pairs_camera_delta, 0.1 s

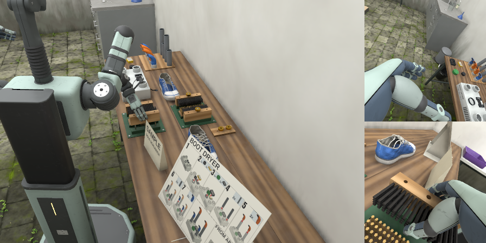R -196 -38 1539, 37 70 61, 31 53 -79, 63, tips 13 2 105, 18 77 106, 3 77 105, -11 77 102. L -820 -426 1466, 84 14 52, 50 15 -85, 81, tips 13 10 103, 18 -89 104, 3 -89 105, -11 -90 102. Base. Camera 967, 1 -81 -59

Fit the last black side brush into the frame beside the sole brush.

R: position x=-1 y=+1 z=+1 rotation rx=+0.2 ry=+0.0 rz=+0.0 grip=-15 thumb thumb_x=+0 thumb_y=+35 thumb_z=-5 index index_x=-1 index_y=-22 index_z=-1 middle middle_x=+0 middle_y=-11 middle_z=-1 ring ring_x=+0 ring_y=-6 ring_z=+0 | L: position x=+0 y=+0 z=+0 rotation rx=-0.1 ry=+0.0 rz=+0.1 | base forward=+0 left=+0 turn_left=+0.0
